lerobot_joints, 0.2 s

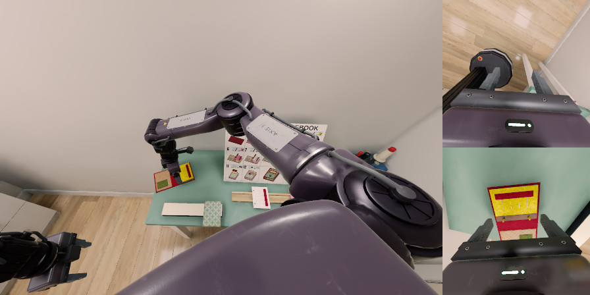R joints 83 3 -113 59 -66 5 66, 539 -16 837, 0 0 -100, -99 12 0, 104. L joints 108 82 -127 127 -73 -9 34, 330 331 919, 0 0 -100, 99 -15 0, 70. Torso joints 781. Base. Head -29 52. Camera 123 -33 1485, 54 -30 -79, -48 -88 0
{"right_j1.pos": 82.6, "right_j2.pos": 2.9, "right_j3.pos": -112.6, "right_j4.pos": 58.9, "right_j5.pos": -66.1, "right_j6.pos": 5.0, "right_j7.pos": 65.6, "right_grip.pos": 95, "left_j1.pos": 107.9, "left_j2.pos": 81.7, "left_j3.pos": -126.7, "left_j4.pos": 127.1, "left_j5.pos": -73.0, "left_j6.pos": -9.4, "left_j7.pos": 34.2, "left_grip.pos": 63, "t1.pos": 780.6, "forward.pos": 0.0, "left.pos": 0.0, "turn_left.pos": 0.0, "pan.pos": -28.5, "tilt.pos": 51.6}

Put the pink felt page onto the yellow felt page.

{"right_j1.pos": 85.4, "right_j2.pos": 9.9, "right_j3.pos": -109.6, "right_j4.pos": 71.0, "right_j5.pos": -69.0, "right_j6.pos": 2.2, "right_j7.pos": 70.5, "right_grip.pos": 95, "left_j1.pos": 108.0, "left_j2.pos": 81.7, "left_j3.pos": -126.7, "left_j4.pos": 127.2, "left_j5.pos": -73.0, "left_j6.pos": -9.4, "left_j7.pos": 34.4, "left_grip.pos": 63, "t1.pos": 780.5, "forward.pos": 0.0, "left.pos": 0.0, "turn_left.pos": 0.0, "pan.pos": -28.4, "tilt.pos": 51.6}
